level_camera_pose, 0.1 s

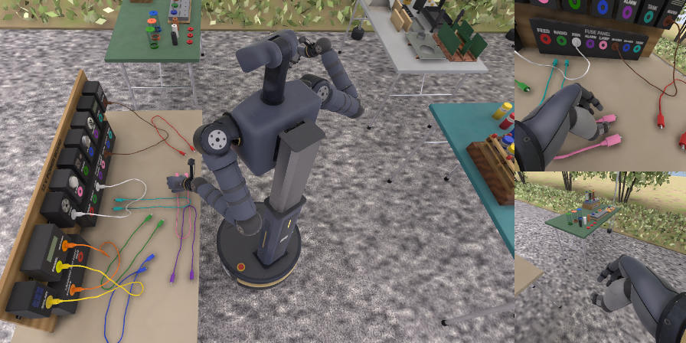R 199 941 1292, -51 85 -15, -28 0 96, 13, tips 15 27 124, 16 67 126, 6 43 74, -10 40 66, -22 39 60. L -313 1242 805, -15 71 69, 98 0 22, 14, tips 15 -27 124, 15 -67 125, 7 -44 74, -10 -40 66, -22 -39 60. Base. Camera 2057, 5 82 56, 100 -6 0
R550735573449585485472500596013t500500500i500500500m500500500r500500500l500500500 L422811451485571569598500522014t500500500i500500500m500500500r500500500l500500500 B500500500

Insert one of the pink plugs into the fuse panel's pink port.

Ri500500499 L421814454485571569598500522014m500501500l501500499
